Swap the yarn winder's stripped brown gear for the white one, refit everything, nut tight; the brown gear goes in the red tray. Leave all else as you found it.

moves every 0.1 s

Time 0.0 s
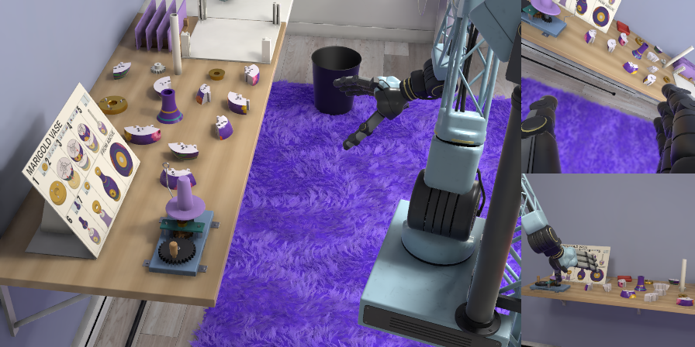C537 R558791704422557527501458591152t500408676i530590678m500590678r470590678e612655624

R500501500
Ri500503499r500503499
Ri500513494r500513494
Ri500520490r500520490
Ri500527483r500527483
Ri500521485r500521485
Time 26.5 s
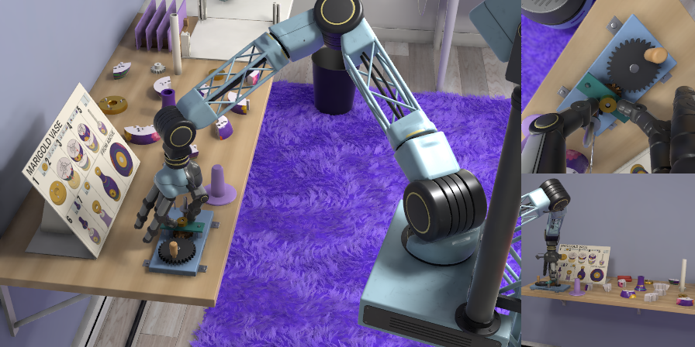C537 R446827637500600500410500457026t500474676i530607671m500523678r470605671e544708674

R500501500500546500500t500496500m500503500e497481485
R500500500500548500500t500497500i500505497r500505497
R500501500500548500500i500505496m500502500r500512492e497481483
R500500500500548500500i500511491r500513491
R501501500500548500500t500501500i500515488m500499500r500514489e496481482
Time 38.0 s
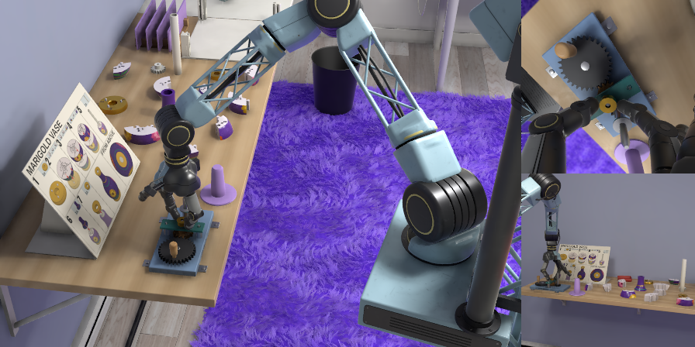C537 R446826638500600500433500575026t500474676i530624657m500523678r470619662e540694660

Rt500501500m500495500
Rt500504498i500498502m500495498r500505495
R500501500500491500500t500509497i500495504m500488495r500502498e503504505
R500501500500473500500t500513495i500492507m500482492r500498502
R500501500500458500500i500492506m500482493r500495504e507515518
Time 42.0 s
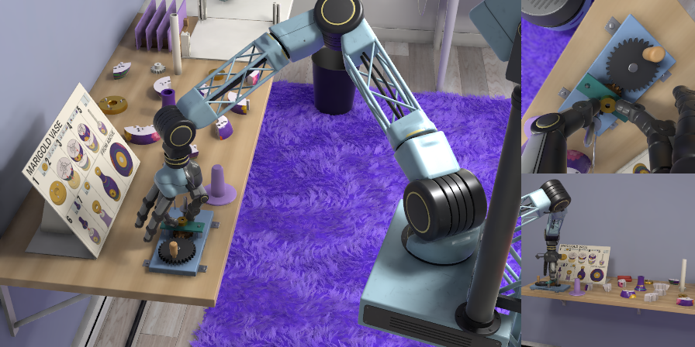C537 R446826638500600500411500454021t500477675i530604672m500521678r470604672e545709675

R499501500500491500500t500499500i500504498m500501500r500504498
R499501501500500500500
R500501500500511500500t500499499
R500501500500528500500t500499500m500501500
R500501500500541500500t500496500m500504500e497482487
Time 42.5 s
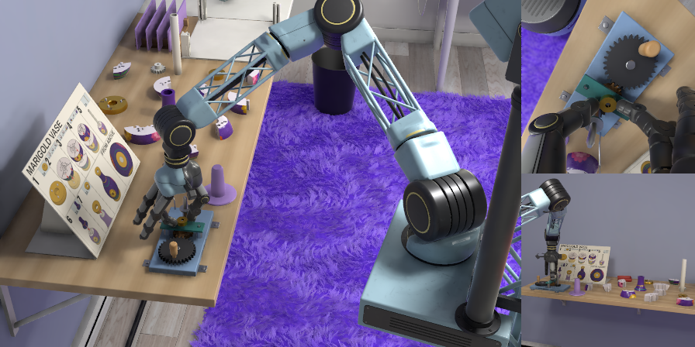C537 R446826638500600500405500470026t500474675i530608670m500523678r470608670e545708674

R500501499500547500500m500504499
R501501500500547500500e497481485
R501501500500547500500i500504497m500502500r500504497
R500501500500547500500i500510493r500510493e497481483
R500500500500546500500t500502500i500516487m500500501r500516487
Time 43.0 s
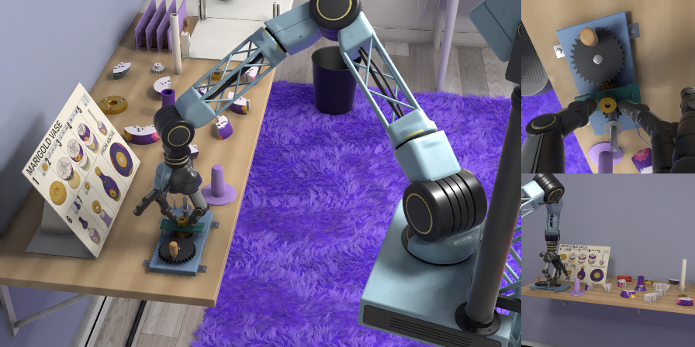C537 R446826638500600500413500550033t500471676i530615665m500527678r470615665e542699666

R500501499500538500500t500505500m500496500e498484485
R500500500500528500500m500496500
R500501500500515500500t500504500m500496500
Rt500499500m500496500
Rm500496500
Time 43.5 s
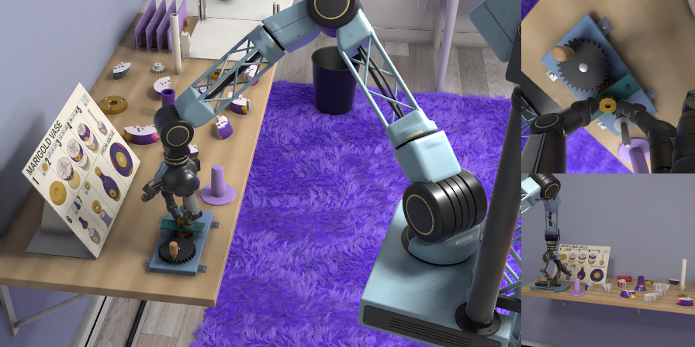C537 R446826638500600500435500576025t500474676i530619662m500522678r470619662e540695661

R500501500500495500500t500503499m500497499
R500501500500479500500t500508498i500502498m500491497r500502498e506507510
R500501500500462500500t500513496i500498501m500484494r500498501
R500501500500453500500t500513496i500495504m500482493r500495504e508517519
R500501500500452500500t500513496i500495504m500482493r500495504
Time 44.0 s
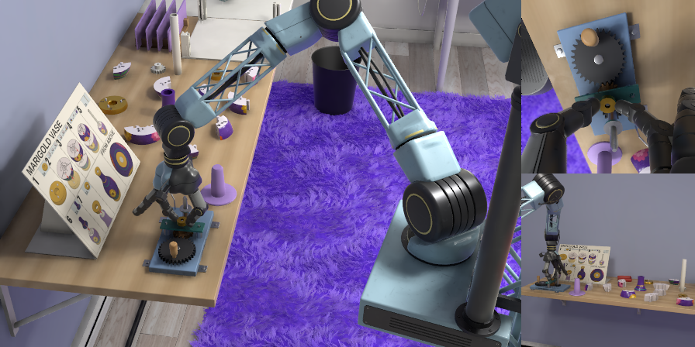C537 R446826637500600500406500534021t500476676i530612667m500521678r470612667e542699666

R500501500499453500500i500496503r500496502e508518519
R500501500499453500500r500497502
R500501500500454500500i500497502r500497502e506518516
R500501500500458500500r500494504
R500501500500467500500t500507498i500499500m500490497r500497502
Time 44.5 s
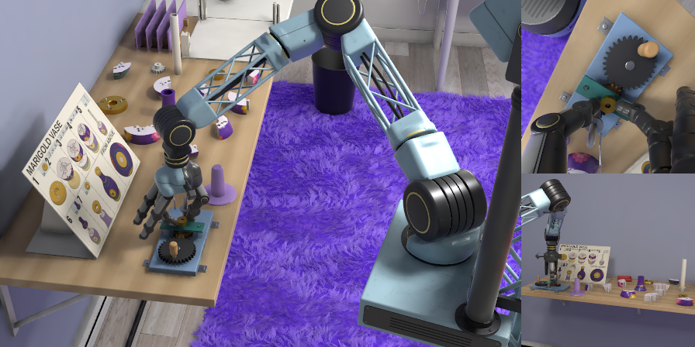C537 R446826638500600500410500457021t500476676i530608670m500521678r470606671e545709674

R499501500500480500500t500501500i500502499m500499500r500502499
Rt500499500m500501500
R500501500500501500500i500501500
R500501500500513500500t500499500i500501500m500501500e501496498
R500501500500529500500
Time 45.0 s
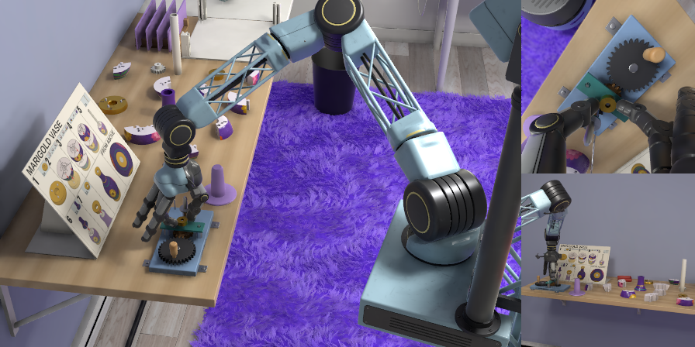C537 R446826638500600500410500457025t500474676i530610669m500523678r470609669e545710675

R500501500500542500500t500496500m500504500e497483487
R500501499500547500500i500501500m500503500r500500499
R501501500500547500500i500501500m500503500r500501499e497480484
R500501501500547500500i500507495r500508494
R500501500500547500500i500508494r500512491e496480482
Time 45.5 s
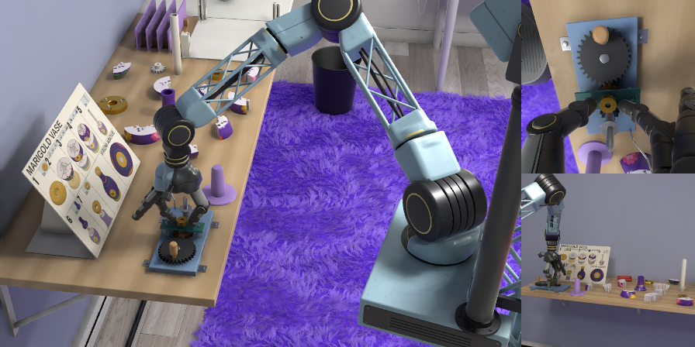C537 R446826638500600500407500536033t500471676i530614666m500526678r470613666e542701668

R500501500500545500500t500503500i500512489m500497500r500513489e496481482
R501501499500538500500t500505500m500495500r500509492
R501500500500527500500t500505500m500495500e499488489
R500501500500514500500t500505500m500495500
Rt500502499m500497499
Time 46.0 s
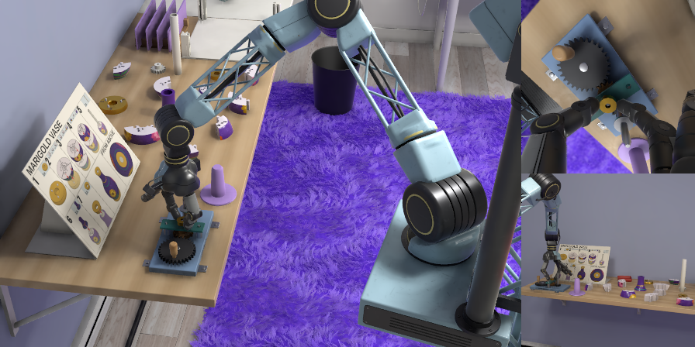C537 R446826638500600500436500576025t500475676i530619662m500523679r470624657e540695661

R500501500t500506498i500503497m500490496r500497503
Rt500511496i500499501m500483493r500494505
Rt500513495i500496504m500481492r500493506
R500501500500486500500i500494504m500481493r500492506
R500500500500468500500i500494505r500492506e506510513
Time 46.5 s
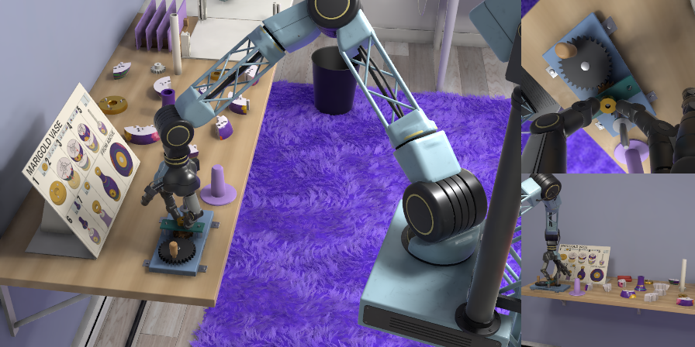C537 R446826638500600500426500568022t500476675i530613667m500521678r470616664e540695662

R500500500500455500500t500512496i500492505r500492505
R500501500500452501500i500492505r500492505e508517519
R500500500500452500500i500493504r500492505
R500500500500453500500i500493504r500492505e507519518
R499501500500453500500i500494503r500492505
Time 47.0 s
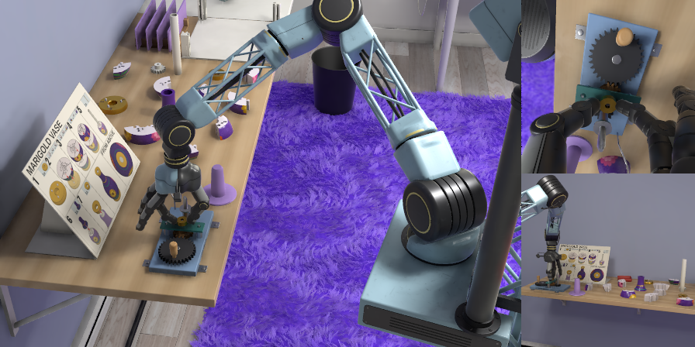C537 R446826638500600500400500499022t500476676i530603673m500521678r470605671e543704671

R500500500500457500500i500495502r500491504e507517515
R500500500500463500500t500509497i500498501m500486495r500495503
R500501500500475500500t500503499i500502499m500495498r500502499
R500500500500487500500t500499500i500503499m500501500r500506497
R499501500500498500500
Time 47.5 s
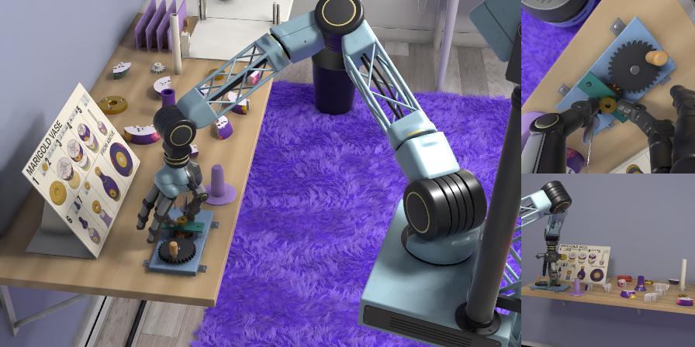C537 R446826638500600500415500447025t500474676i530601674m500523678r470602673e545711676

R499501500500506500500t500499500
R500501500500522500500t500499500m500501500e499491494
R500501500500538500500t500497500m500503500
R501501499500546500500t500496500e497481485
R500501499500547500500t500498500i500508495m500503500r500507496
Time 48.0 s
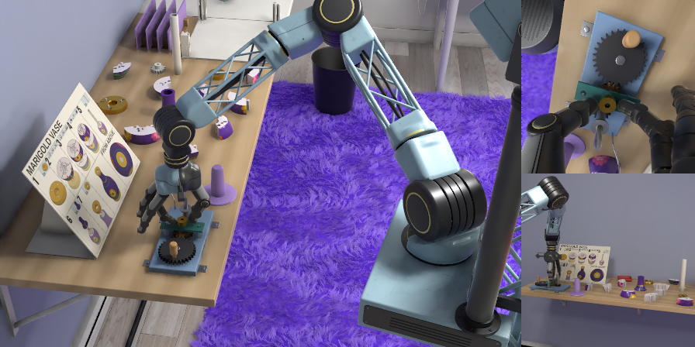C537 R446826637500600500400500497031t500471676i530602673m500526678r470603672e544706672

R501501500500547500500i500514491r500513491e497481484
R500500501500548500500i500515490r500515490
R500501500500547500500t500501500i500516488m500499500r500515489e496481483
R500500500500541500500t500505500m500495500
R501501500500532500500
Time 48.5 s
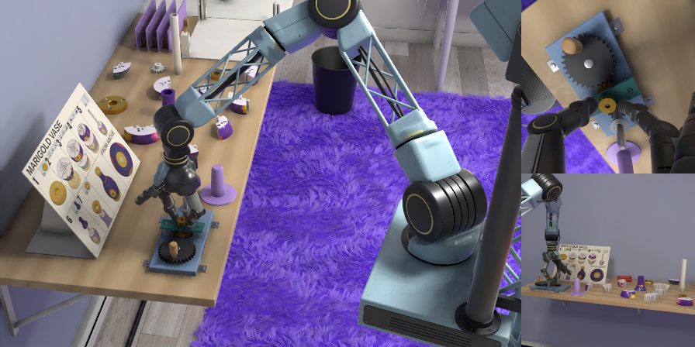C537 R446826638500600500427500568028t500473676i530623658m500524678r470624658e541697663

R501501500500519500500t500505500m500495500
Rt500502500m500495500r500501499
R500501500500501500500t500504499m500493498r500499501
R500501500500498500500t500508497i500496503m500487495r500495504
R500501500500484500500t500512495i500492506m500481492r500493506e505506508
